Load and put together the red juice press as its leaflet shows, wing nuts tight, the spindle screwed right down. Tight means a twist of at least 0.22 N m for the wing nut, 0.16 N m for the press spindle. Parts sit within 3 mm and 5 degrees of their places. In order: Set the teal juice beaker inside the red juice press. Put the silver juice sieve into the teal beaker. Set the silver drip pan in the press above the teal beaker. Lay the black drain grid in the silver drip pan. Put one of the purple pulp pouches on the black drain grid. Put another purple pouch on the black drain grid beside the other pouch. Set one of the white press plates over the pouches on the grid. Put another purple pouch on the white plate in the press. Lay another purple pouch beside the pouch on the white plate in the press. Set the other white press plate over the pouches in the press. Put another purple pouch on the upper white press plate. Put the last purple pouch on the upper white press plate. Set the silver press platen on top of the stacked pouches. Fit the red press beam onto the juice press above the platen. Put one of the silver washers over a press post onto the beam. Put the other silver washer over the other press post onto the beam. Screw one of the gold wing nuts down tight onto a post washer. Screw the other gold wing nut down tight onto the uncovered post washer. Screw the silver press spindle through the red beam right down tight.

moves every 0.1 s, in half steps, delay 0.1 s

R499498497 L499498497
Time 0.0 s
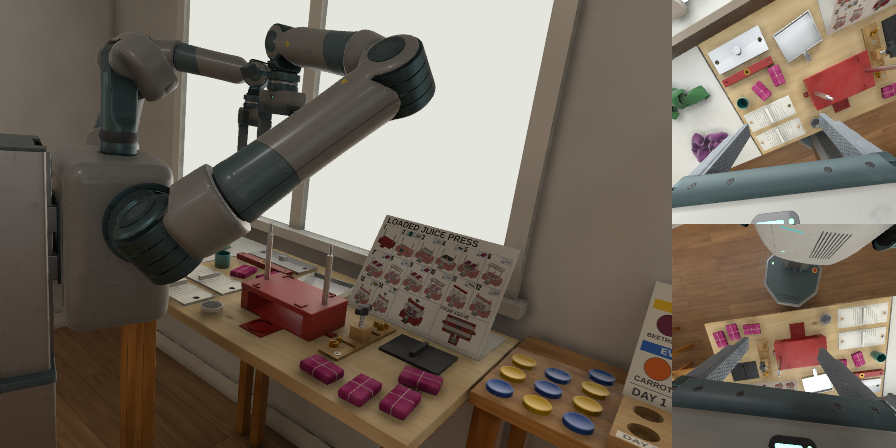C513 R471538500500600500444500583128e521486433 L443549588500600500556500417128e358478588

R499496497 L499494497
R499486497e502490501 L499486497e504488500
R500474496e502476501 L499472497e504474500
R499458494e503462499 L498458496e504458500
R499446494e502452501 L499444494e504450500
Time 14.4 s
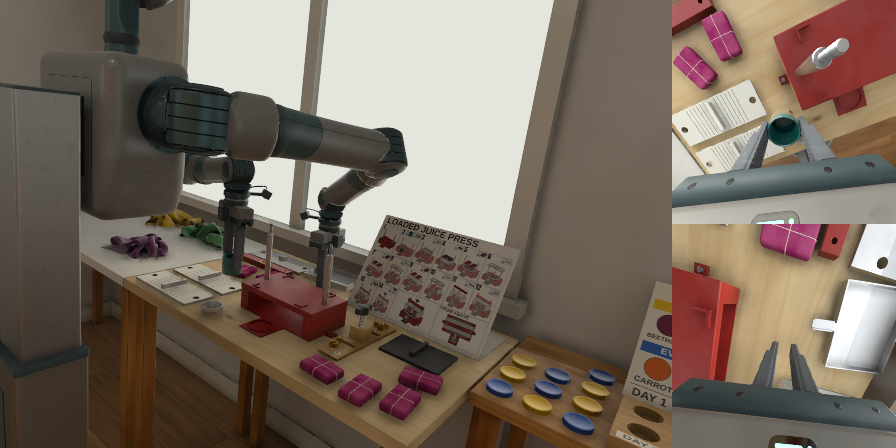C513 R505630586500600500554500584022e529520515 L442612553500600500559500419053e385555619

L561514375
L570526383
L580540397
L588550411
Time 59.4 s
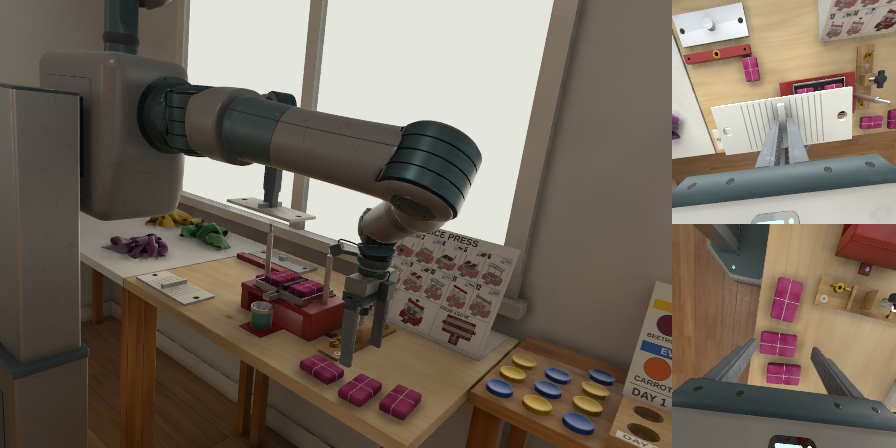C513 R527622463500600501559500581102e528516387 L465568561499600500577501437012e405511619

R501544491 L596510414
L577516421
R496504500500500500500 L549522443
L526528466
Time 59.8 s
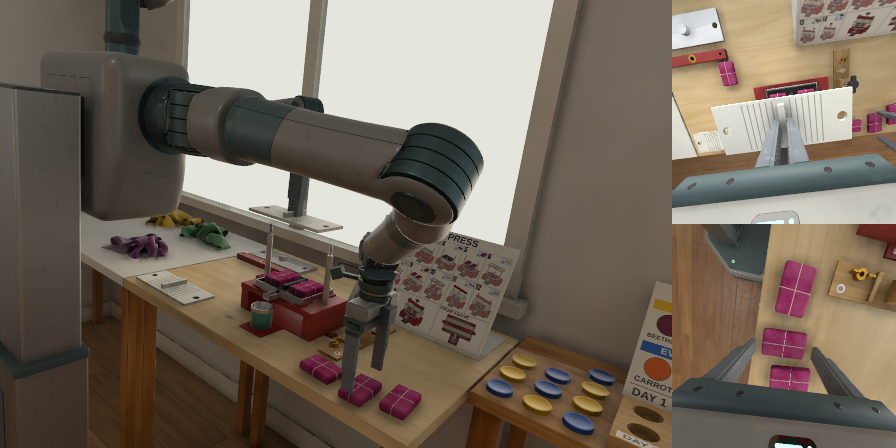C513 R529631460500600500559500581102e529517388 L482570547499600500577501437012e422512606

L507522485
hold
hold
hold
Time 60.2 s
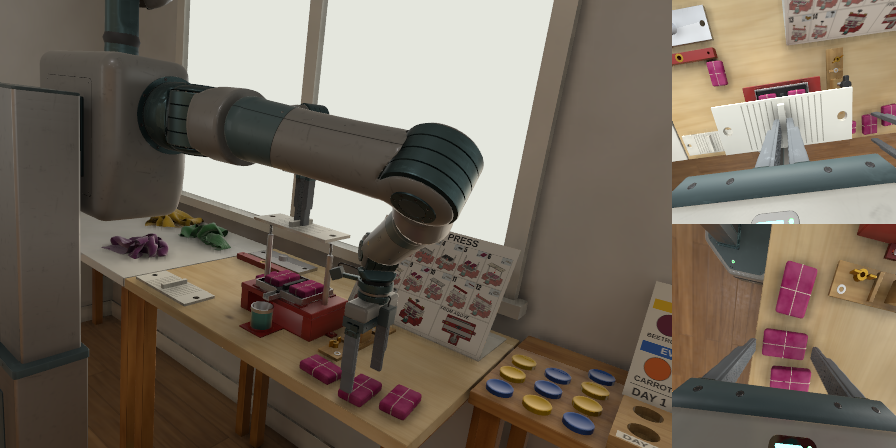C513 R528631460500600500559500581102e529517388 L486574543499600500577500437012e426514603

hold
hold
hold
hold
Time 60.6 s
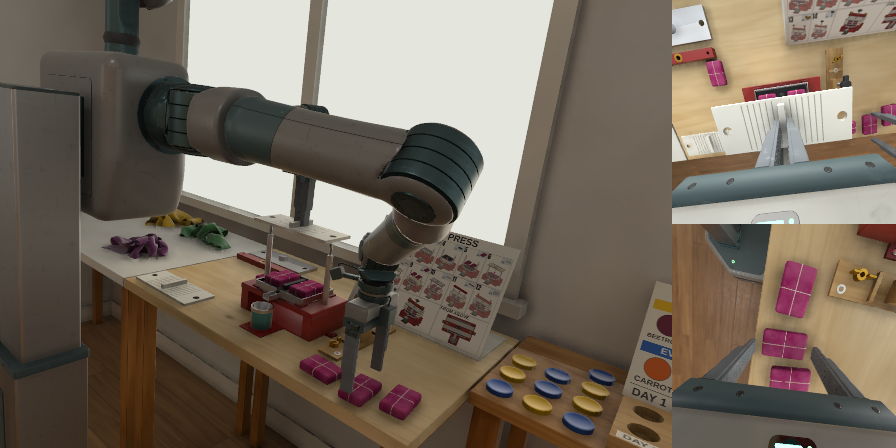C513 R528631460500600500559500581102e529517388 L486574543499600500577500437012e426514603

R496496502 L493496503
hold
hold
R496498500
hold
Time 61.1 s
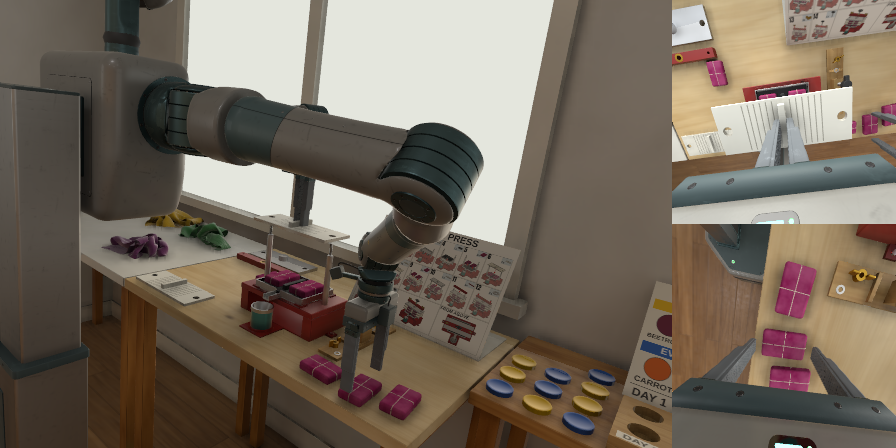C513 R528630460500600500559500581102e530517389 L486574543499600500577500437012e426514603

hold
L497510501501498498500
L497524501
L497540501
L498548499
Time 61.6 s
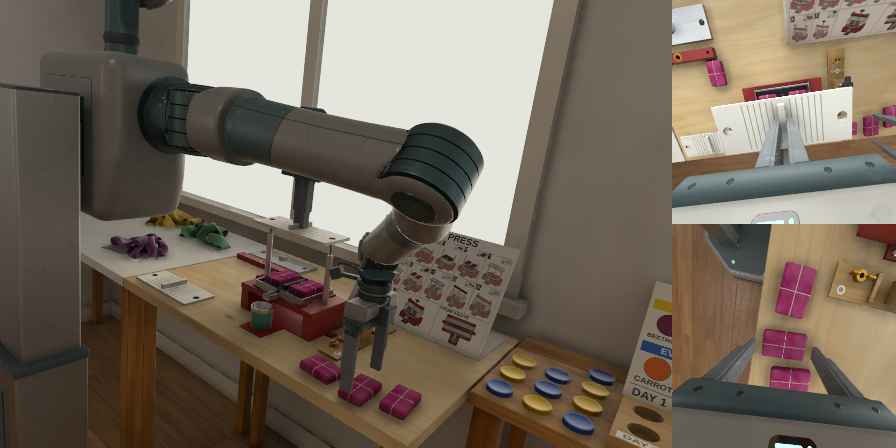C513 R528631460500600500559500581102e530517389 L486577543500600500578500437012e425515603

L498546499
L496540500
L496524500
L496512500
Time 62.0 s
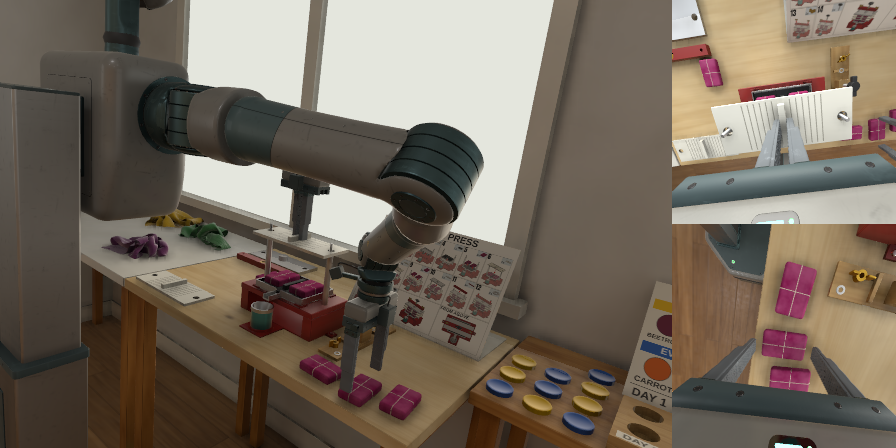C513 R528631460500600500559500581102e530517389 L486585543500600500578500437012e425520603

hold
hold
hold
L497514501
L497532501
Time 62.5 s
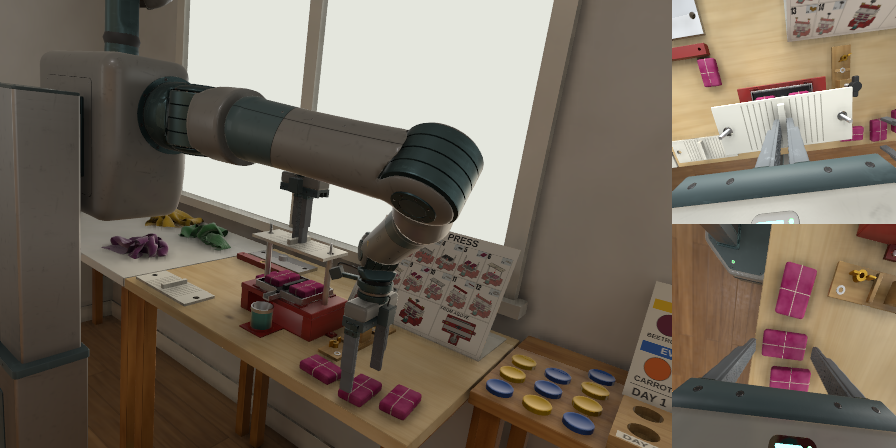C513 R528631460500600500559500581102e530517389 L486586543500600500578500437012e425522603

L496558500
R497500501 L496578500e496546495
R499512502 L497590498e499550490
R500526500 L498590499
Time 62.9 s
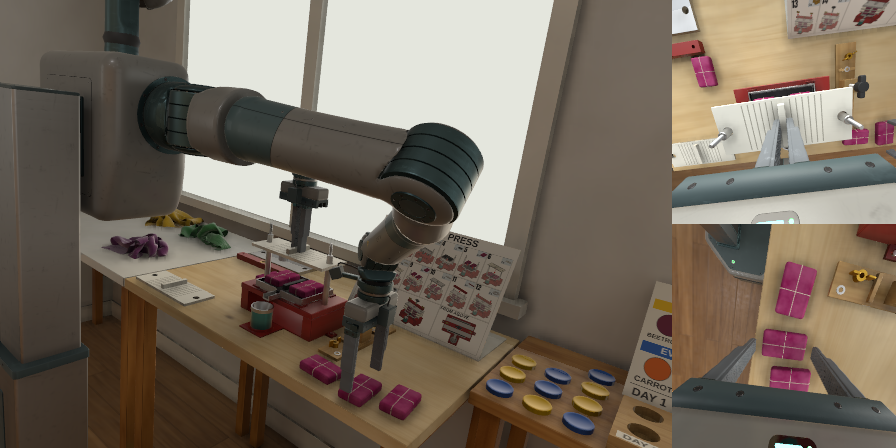C513 R528631460500600500559500581102e530517389 L486594543500600500578500437012e425527602

R500538500498500499500 L498576499
R498540499e515510528 L496556500
R496528500e510510518 L496532500
R496514500 L496514500
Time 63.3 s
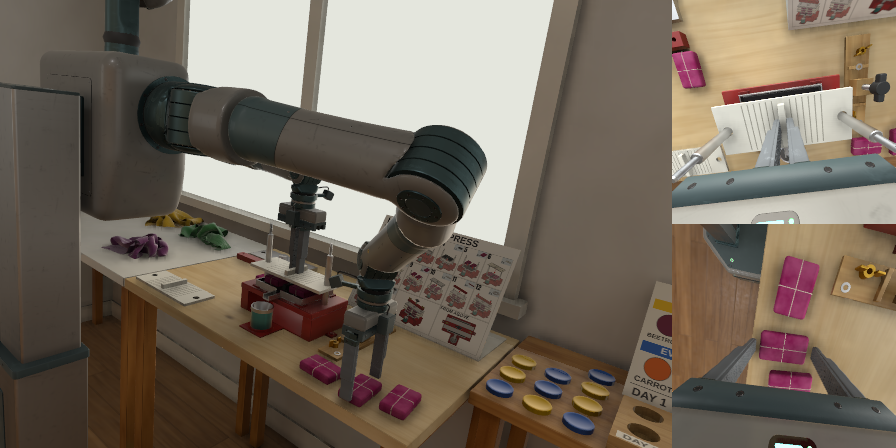C513 R529636460500600500558500581102e532518392 L486608543500600500578500437012e424534601

hold
R498498499501500498480 L497500498500500500514
hold
hold
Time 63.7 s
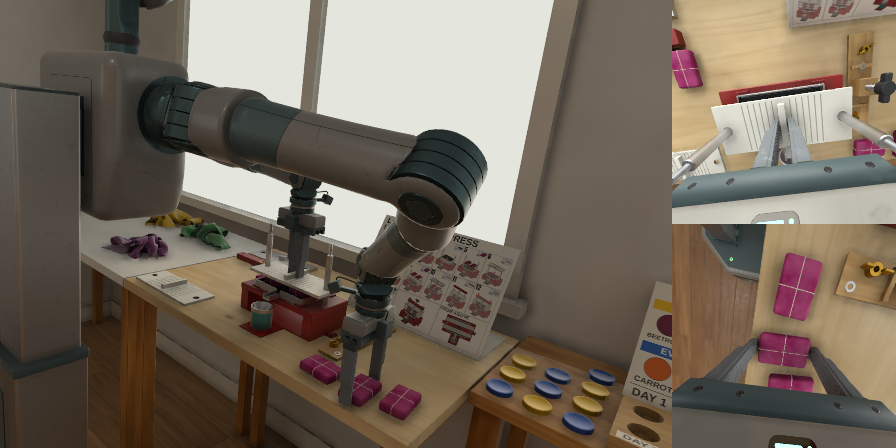C513 R528638460500600500559500581087e533519393 L486610543500600500578500437026e424536601

R497498501 L497498501
hold
R497498501500498500496
hold
hold
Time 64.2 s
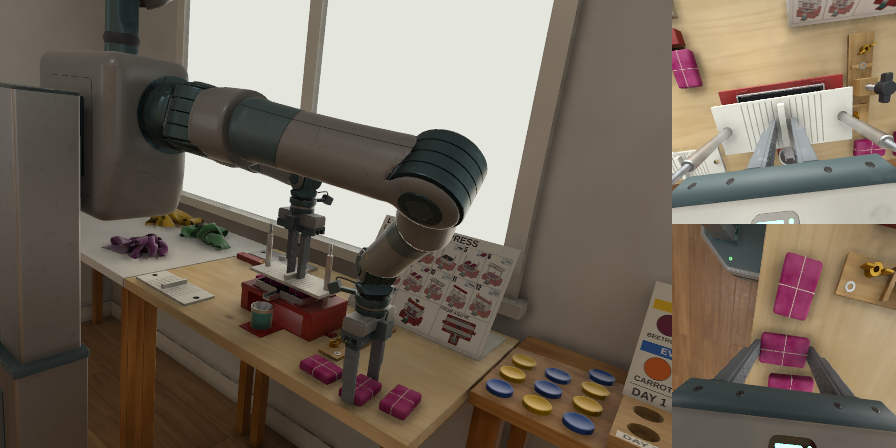C513 R528638460500600500558500581084e533519393 L486610543500600500578500437026e424536601

hold
R497478501 L497476501
R496458502 L493454500
R495446511500502500500 L474434505
R491442525500504500500 L445430508
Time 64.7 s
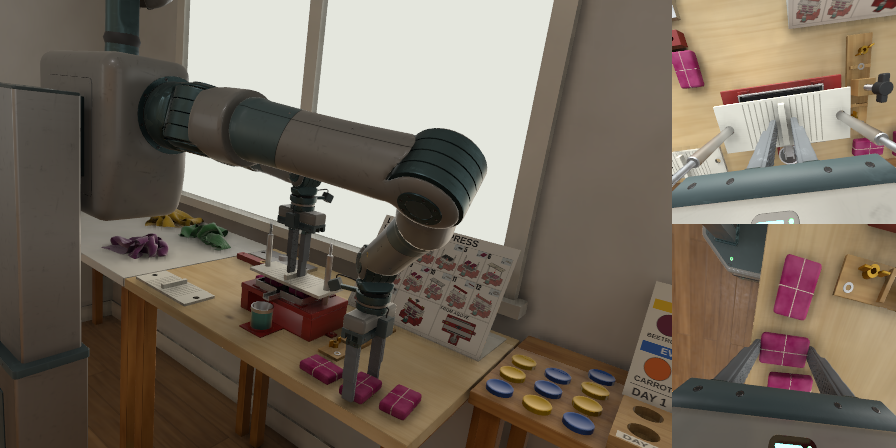C513 R528636460500600500558500582084e532518392 L486607544500600500578500437026e424534602

R485434554 L408444519
R483424581 L380466527500500500509e428484563
R484418605500502500500 L366498534e415500565
R488418617 L361522538e403514565
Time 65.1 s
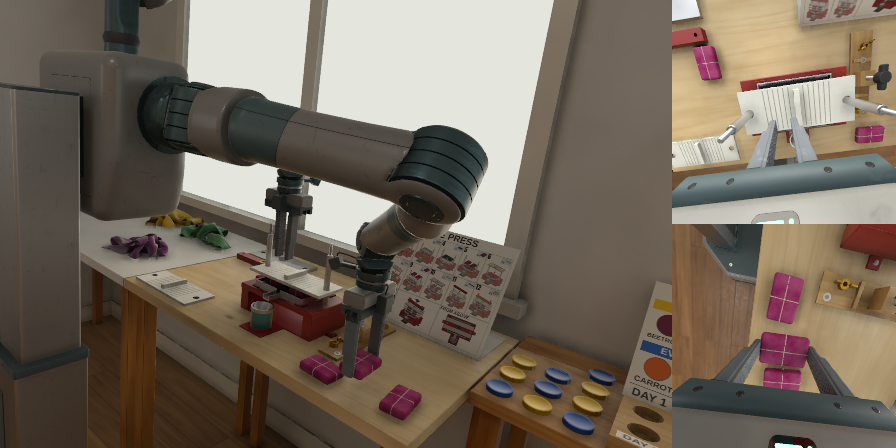C513 R527625468500600500559500580084e533517394 L474598546501600500578500437030e417530609

R495426626 L363542540e398528559
R503436631 L364552538
R510448636e552486633 L364556538
R512456639500502500500 L363554540
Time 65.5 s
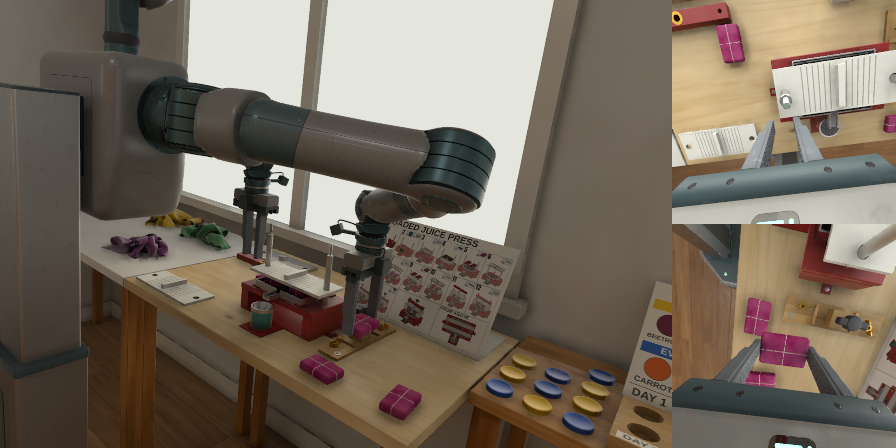C513 R527612491500600500560500580084e544516415 L449604553501600500578500437035e395535622

R512464644 L361550541
R508470643 L363548542
R498476644 L363548542
R484478643e513492649 L363550542e349518524
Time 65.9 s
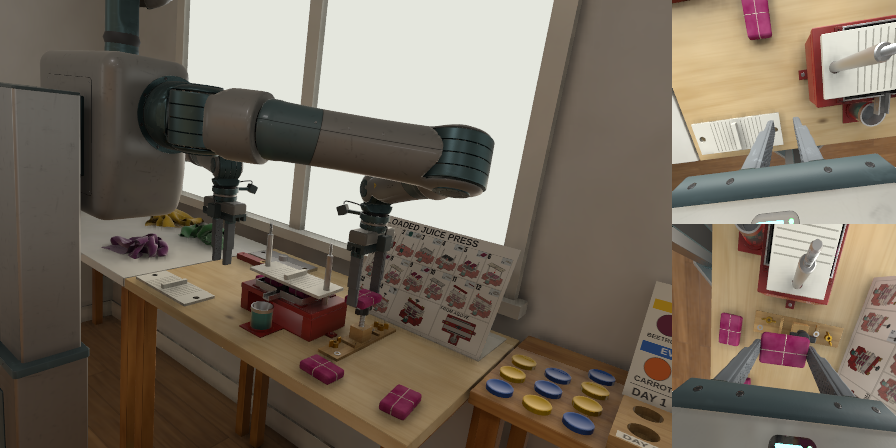C513 R529607511499600499561501580084e548515433 L430612560501600500578500437035e379539627

R463478639 L366550542e341514517
R442478631501502498500 L370548542e342506508
R418478614 L386542535e359502500
R396478588501502498500 L408538530e386500495
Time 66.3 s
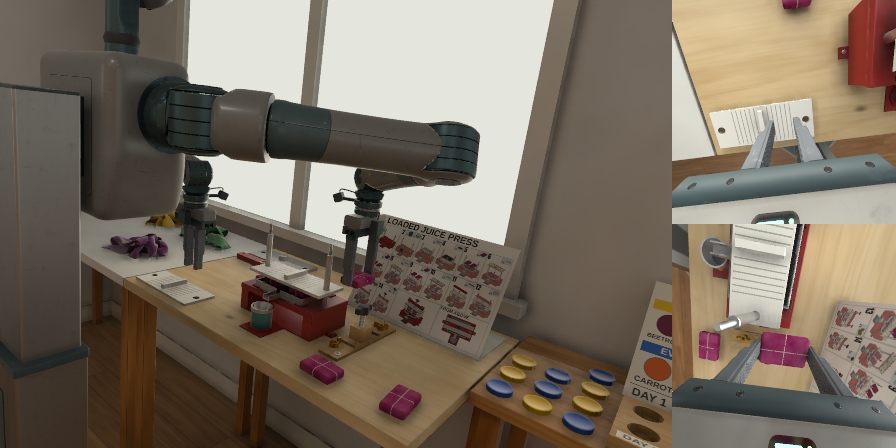C513 R525604534500600499561501579084e550513457 L409620567501600500578500437035e353542630

R381480544503502499500 L443540516e427508492
R374484497 L471544508
R389488459502502501500 L488534500
R409494439
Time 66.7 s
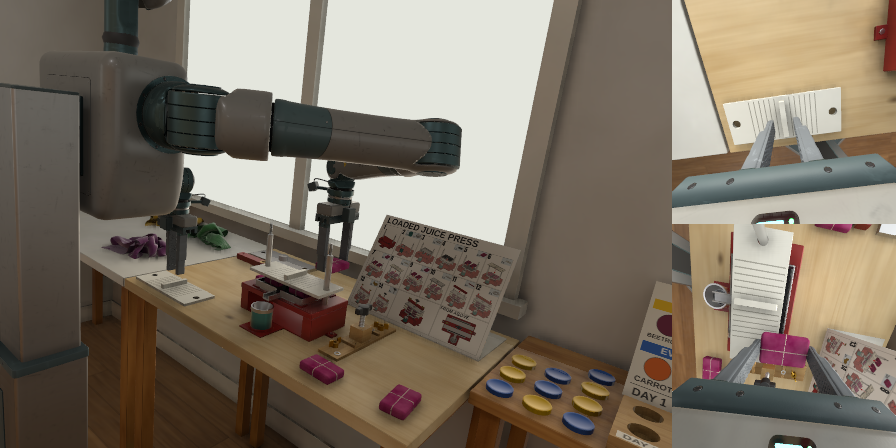C513 R507601545501600500562500578084e548513473 L397627571500600500578500437035e338543629

R441508447499502502500
R467520466499502502500
R486520484
hold
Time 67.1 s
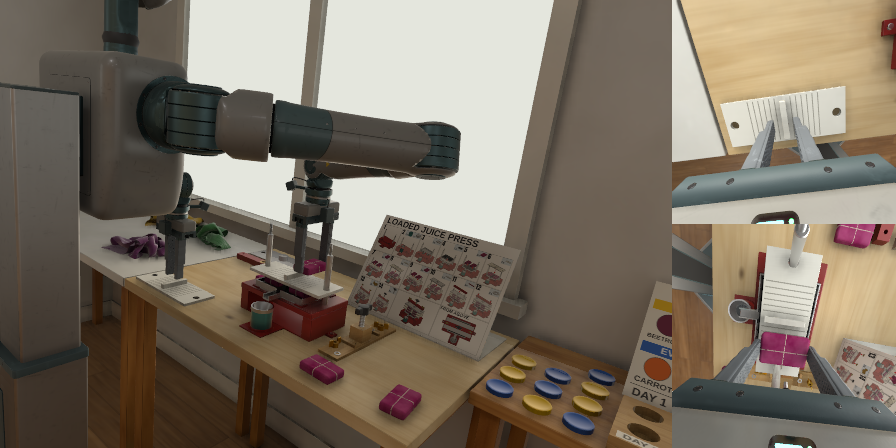C513 R495603537500600500563500578084e548515474 L396630571500600500578500437035e337544628

hold
hold
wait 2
L501500498
R499498497 L504500498
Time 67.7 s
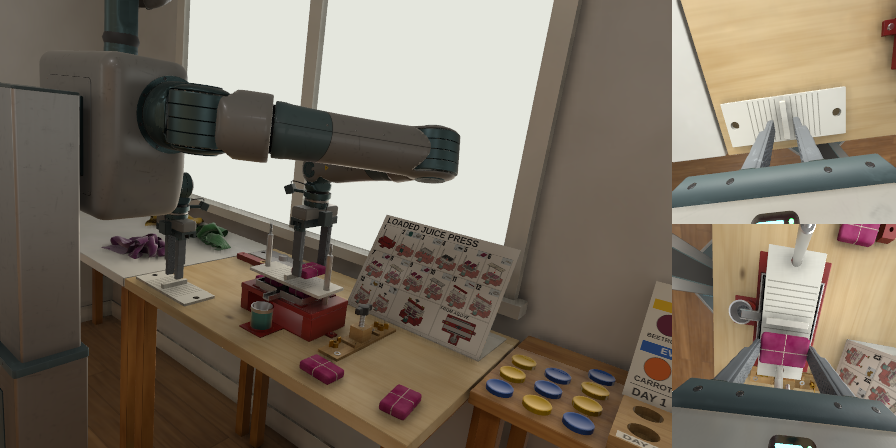C513 R495604536500600500563500578084e548516474 L396630571500600500578500437035e337544628

hold
R500498496
L499498497
R499498497
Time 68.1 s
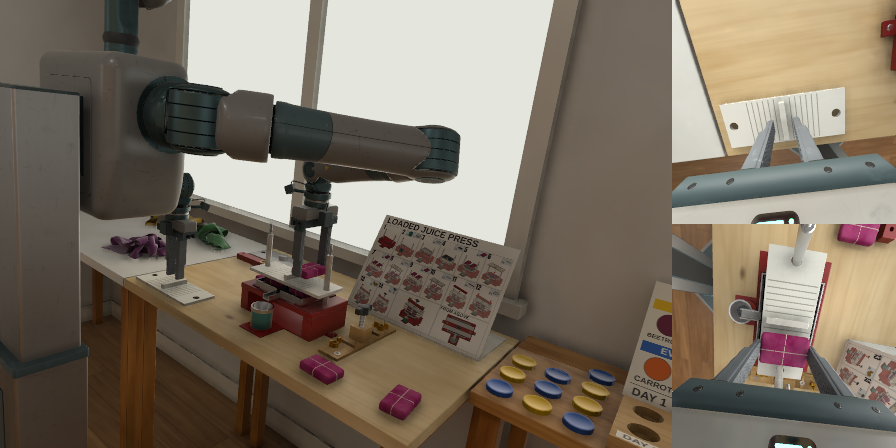C513 R495604536500600500563500578084e548516473 L397630571500600500578500437035e338545628

hold
hold
R498510499
R497522498
R497530498
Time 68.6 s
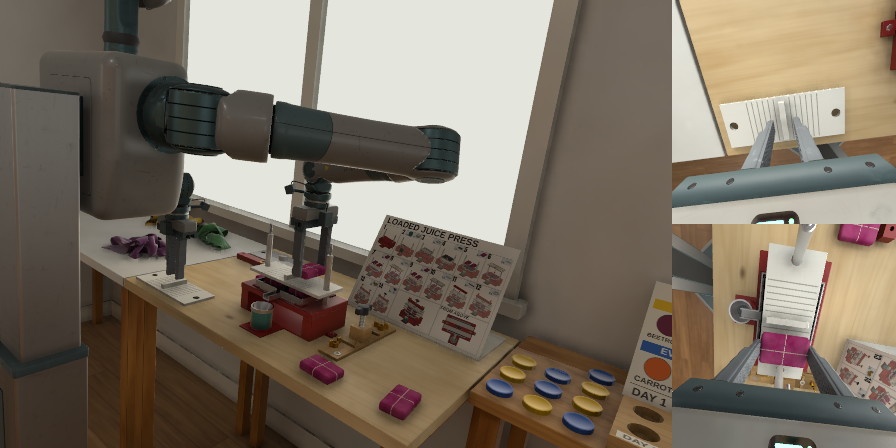C513 R495604536500600500563500578084e548516473 L397630571500600500578500437035e338545628

R498528499500502500510
R498518499500502500509
R499510497
hold
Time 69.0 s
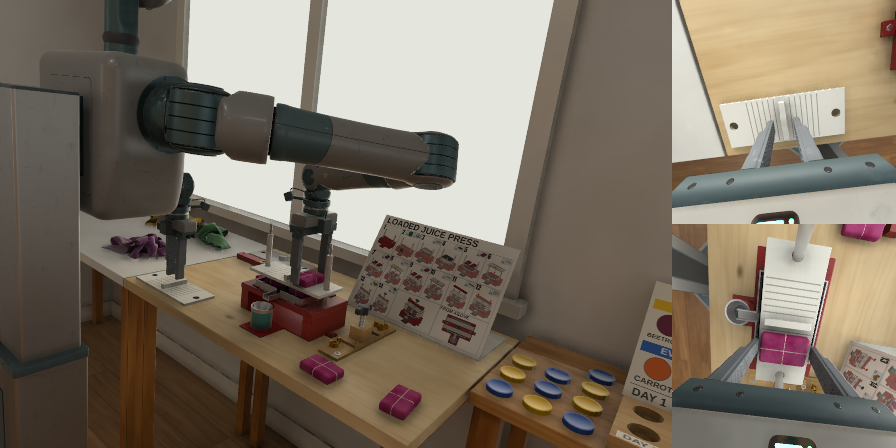C513 R495609536500600500564500577093e548519474 L397630571500600500578500437035e338545628

hold
hold
R498478499e500482504
R499460497
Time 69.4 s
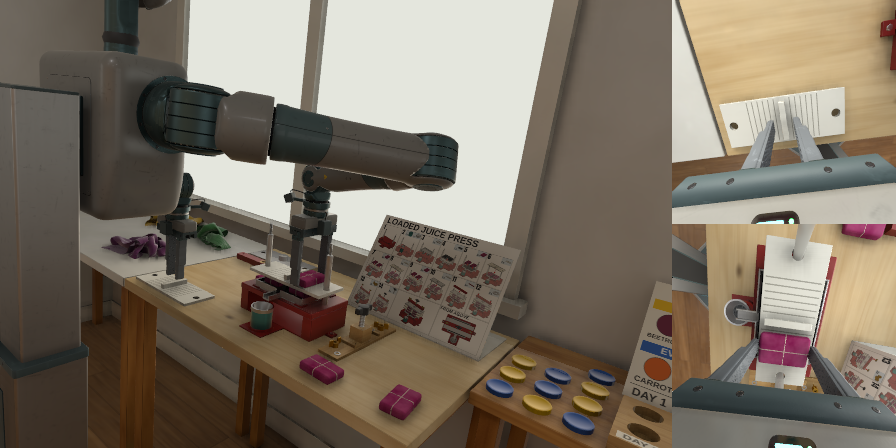C513 R495609536500600500564500577093e548519474 L397630571500600500578500437035e338545628

R506452490
R519456477500498500500
R542466448
R565472422500496500500
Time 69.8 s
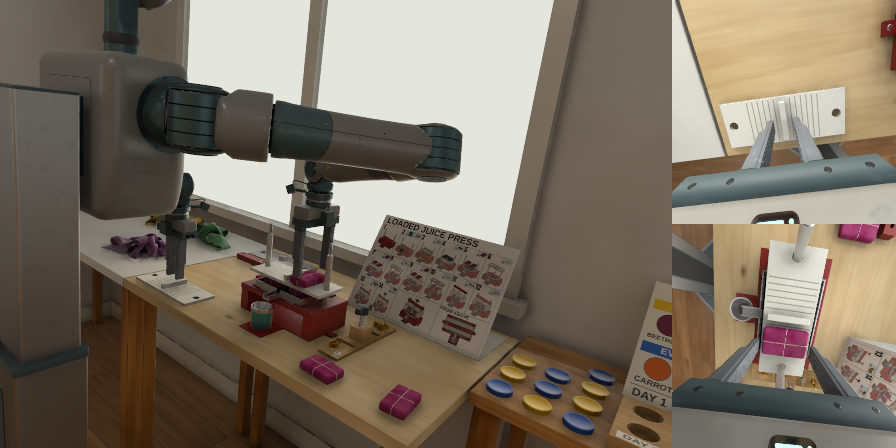C513 R497602534500600500563500577093e548515471 L397630571500600500578500437035e338545628

R578480400500496500500e512482359
R585486390500494500509e504486345
R583500385e495492341
R582514384500496500500
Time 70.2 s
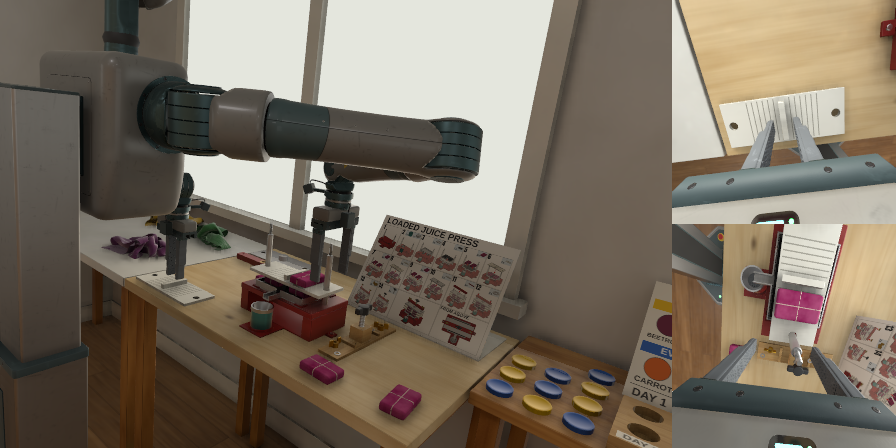C513 R509599519500600500561500579102e550512450 L397630571500600500578500437035e338545628

R575532382498496499500
R571542382498496499500
R568546382498494499500
R567546381
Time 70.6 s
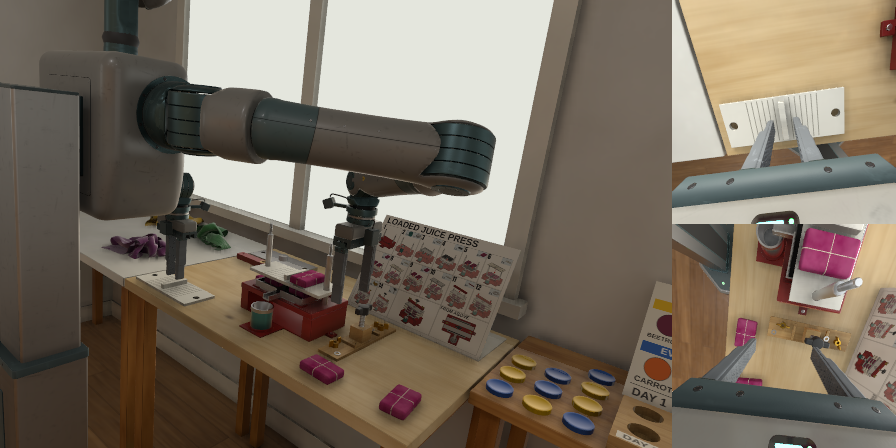C513 R522605499500600500559500581102e547513424 L397630571500600500578500437035e338545628

R568544380500494500500
R568542380
R568544380499496497500
R567548381
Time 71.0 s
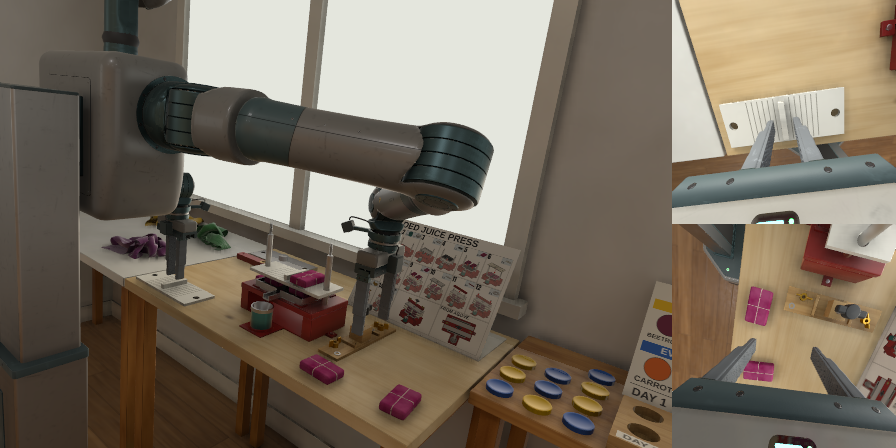C513 R533612480499600500557500582102e538515402 L397630571500600500578500437035e338545628

R563554384499498497500
R561556387500498500500
R550550404
R539544425
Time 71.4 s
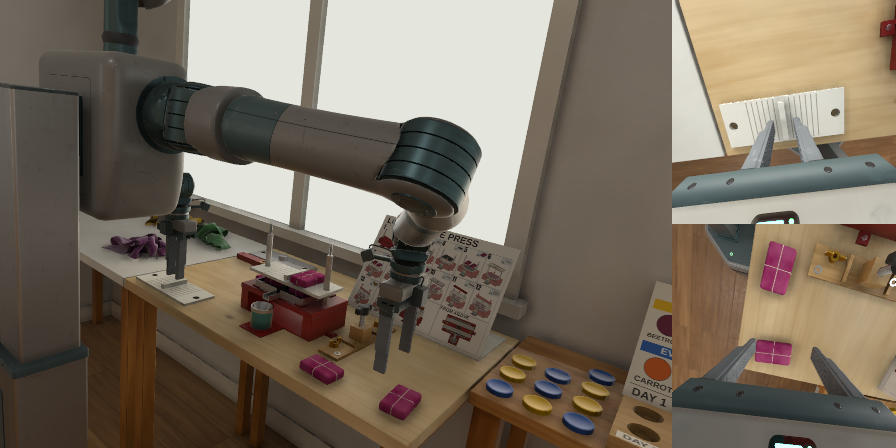C513 R544621461499600500556500583102e529515388 L397630571500600500578500437035e338545628

R523542455
R509544477
R503532492
hold
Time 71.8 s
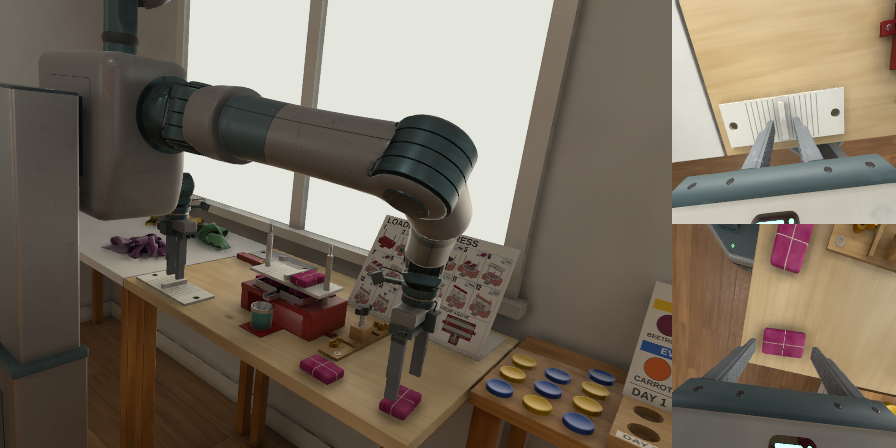C513 R548629453499600500555500583102e527515385 L397630571500600500578500437035e338545628

R498504499
hold
hold
hold
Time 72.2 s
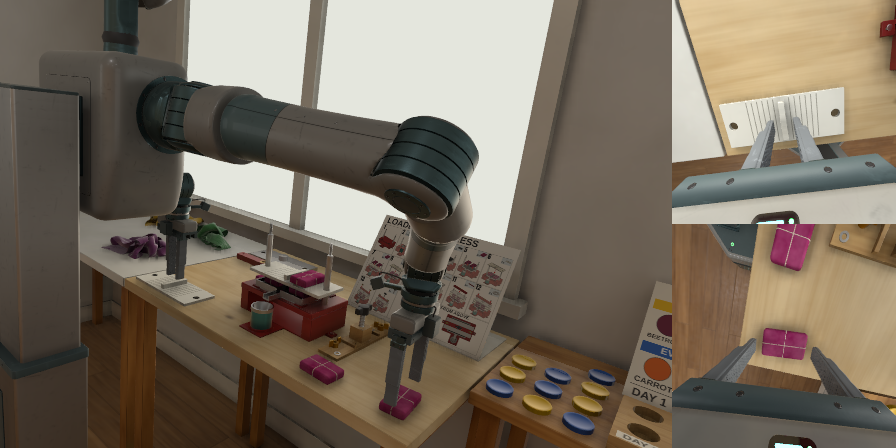C513 R548631453499600500555500583102e527515386 L397630571500600500578500437035e338545628

hold
hold
R496496502
hold
R496496502
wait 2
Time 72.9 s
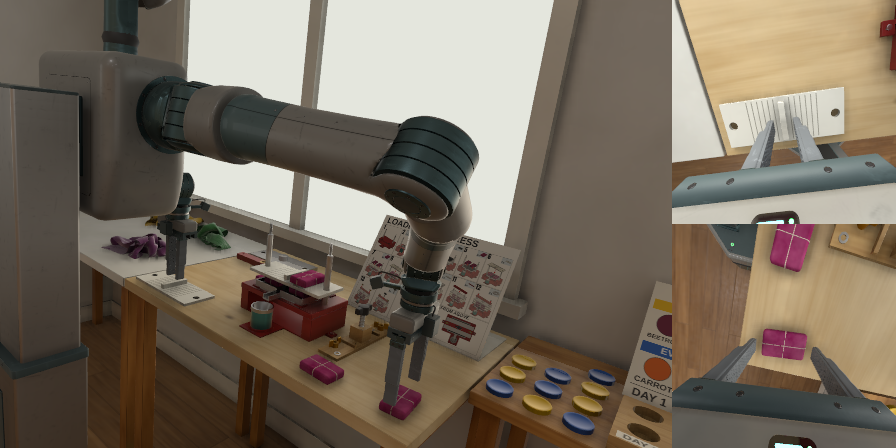C513 R548630453500600500555500583102e528515386 L397630571500600500578500437035e338545628

R497512501499498497500
R499526502
R497538501
R497540501500498500500
R497528501
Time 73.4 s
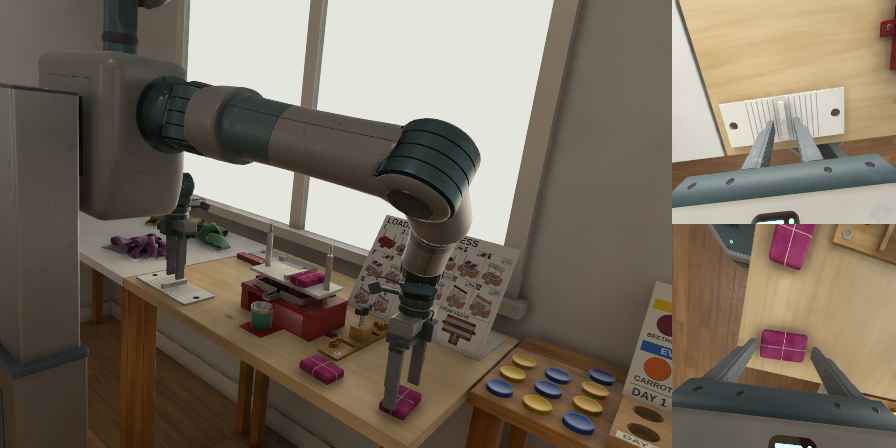C513 R548634454500600500555500584102e529516388 L397630571500600500578500437035e338545628

hold
R496504500
R496500500500500500480
hold
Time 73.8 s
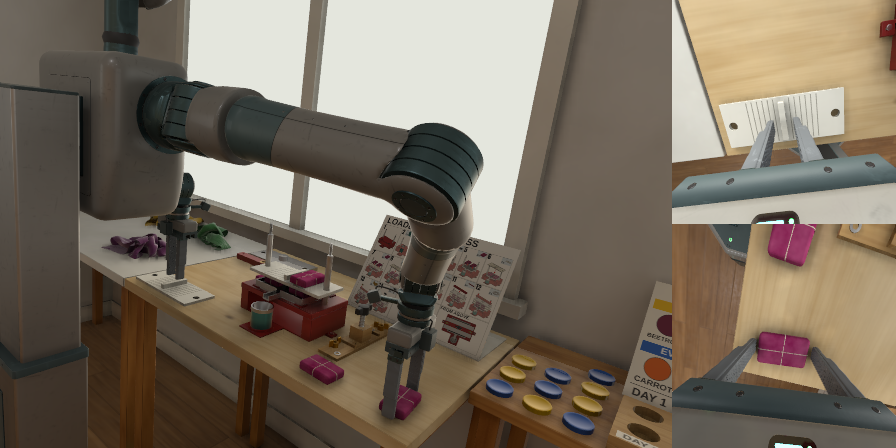C513 R548638454500600500554500584102e530517390 L397630571500600500578500437035e338545628

hold
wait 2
R498498499500500500496
hold
hold
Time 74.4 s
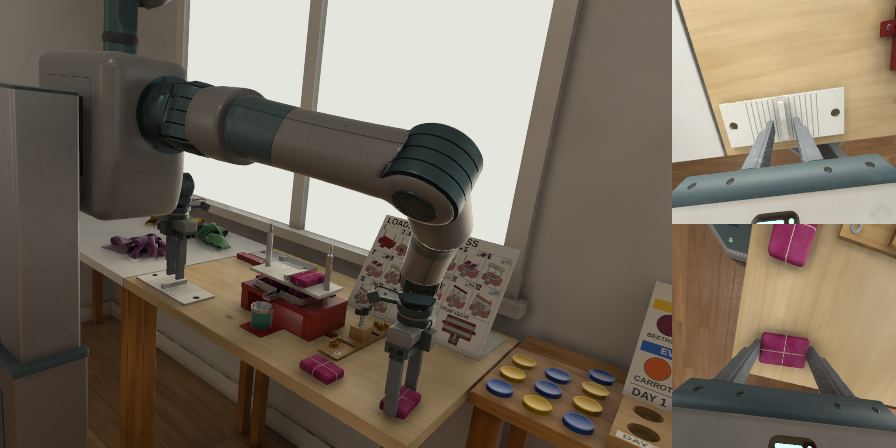C513 R548638454500600500554500584084e530517390 L397630571500600500578500437035e338545628

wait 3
R498498499
hold
hold
R498476499
R496454502
R493428519
R486416541500502500500
